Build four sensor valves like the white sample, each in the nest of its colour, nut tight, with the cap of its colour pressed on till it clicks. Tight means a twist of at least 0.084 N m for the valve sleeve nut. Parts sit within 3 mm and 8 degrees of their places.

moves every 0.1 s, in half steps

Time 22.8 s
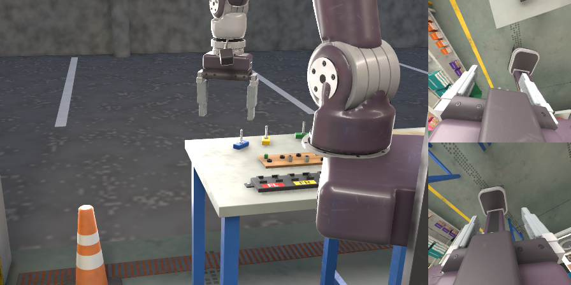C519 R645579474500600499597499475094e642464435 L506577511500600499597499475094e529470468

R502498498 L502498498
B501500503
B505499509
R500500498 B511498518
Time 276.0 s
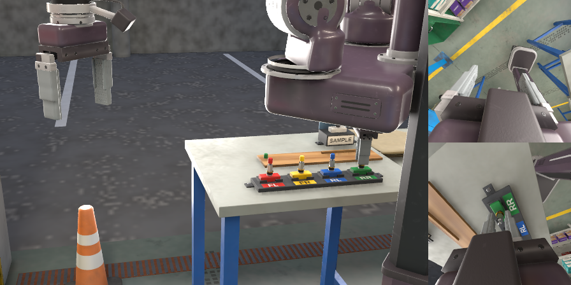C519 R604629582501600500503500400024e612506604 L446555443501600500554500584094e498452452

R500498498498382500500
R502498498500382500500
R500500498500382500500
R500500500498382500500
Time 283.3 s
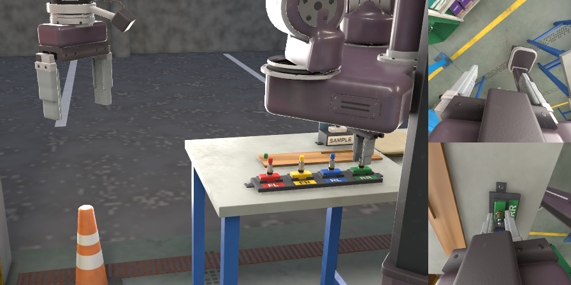C519 R604629582500600500555500416024e612506603 L446555443501600500554500584094e497452452

R502498500498380498500
R500500500498382498500
R500500500500382500500
R500498498500382500500
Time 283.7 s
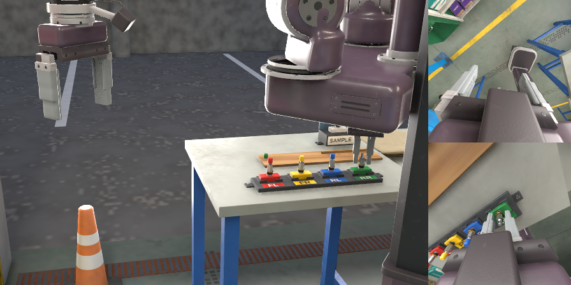C519 R604630582500600500599500489024e612506603 L446555443501600500554500584094e497452452

R500498498498382500500
R500498500498384498500
R500500500500382498500
R500500498500382500500e502504506 Le500502500
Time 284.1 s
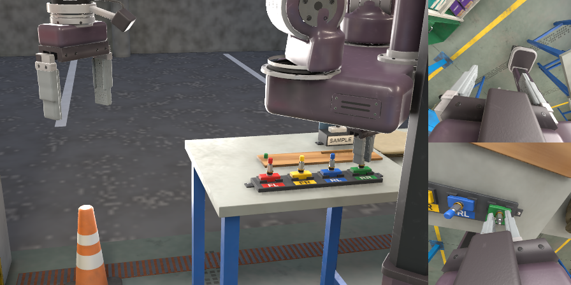C519 R604629582500600500572500569024e612506603 L446555443501600500554500584094e497452452

R500498498498384500500
R502498500500382498500
R502500500500382498500
R500500498500390500500
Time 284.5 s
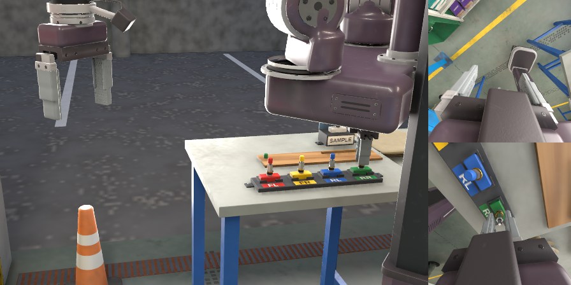C519 R604629582500600500494500600024e612506604 L446555443501600500554500584094e497452452

R498498498500430500500
R500498498500474500500
hold
hold
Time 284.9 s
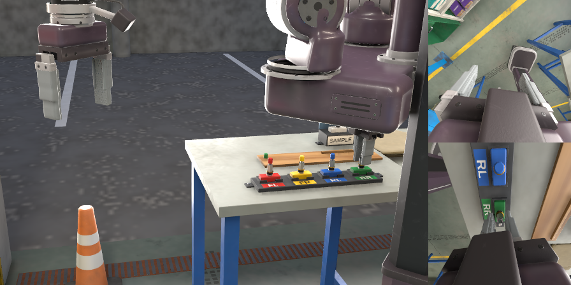C519 R604629582500600500463500593024e612506603 L446555443501600500554500584094e497452452

R500500500500502500476
hold
R500498500500500500500
hold
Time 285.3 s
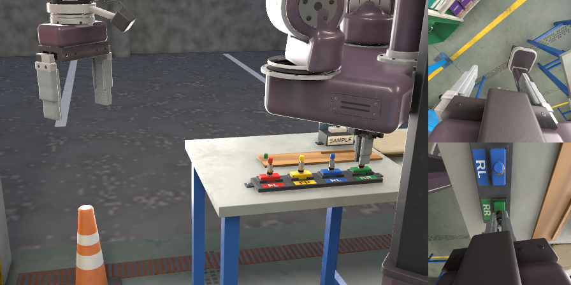C519 R604629582500600500464500593012e612506604 L446555443501600500554500584094e497452452

R500498498500508500500
R500500498500546500500
R500500498500588500500
R500498500500608500500
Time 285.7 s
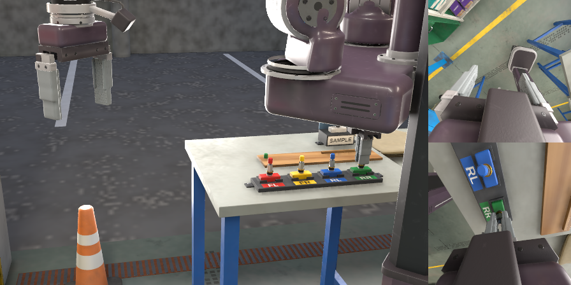C519 R604630582500600500495500600012e612506603 L446555443501600500554500584094e497452452

R500498500502612500500
R500498500502614500500
R500500500502614502500
R500500500500612502500
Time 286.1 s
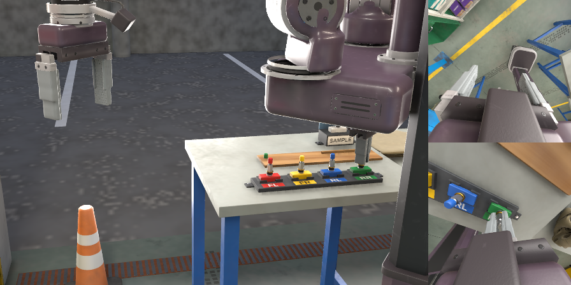C519 R604630582500600500571500571012e612506603 L446555443501600500554500584094e497452452

R502498500500614500500
R502498500502612500500
R500498500502614500500
R502498500502612500500e500502504
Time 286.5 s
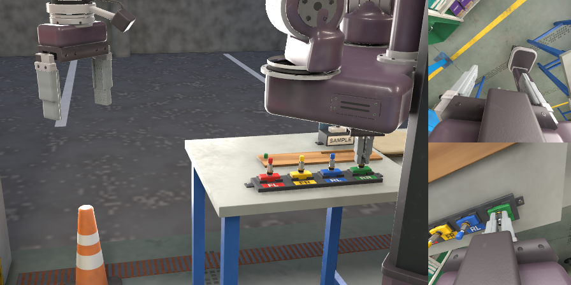C519 R603630582500600500600500494012e612506603 L446555443501600500554500584094e497452452

R502498500502612500500
R502500500502614500500
R502500500502614500500
R502500500502614500500
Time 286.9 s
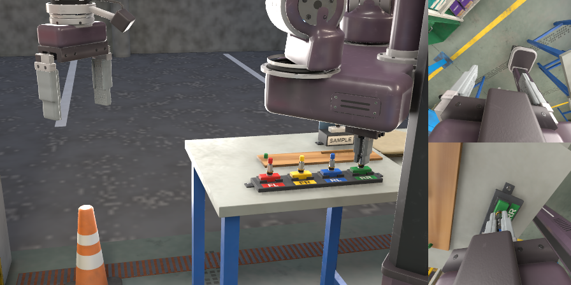C519 R603629582500600500564500423012e612506603 L446555443501600500554499584094e497452452

R502500500502614500500
R502498500500614500500
R502498500500616500500
R502498498502616500500
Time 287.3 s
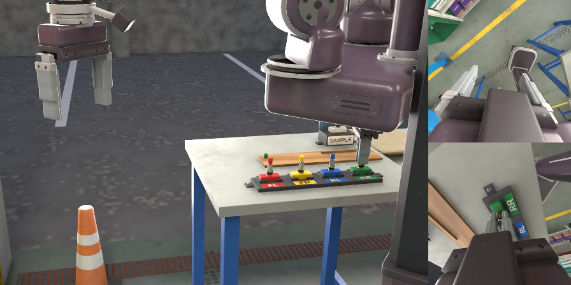C519 R604629582500600499485499401014e611506603 L446555443501600500554500584094e497452452

R500500498502606500500
R500500500502566500500
R500498500500526500500
hold
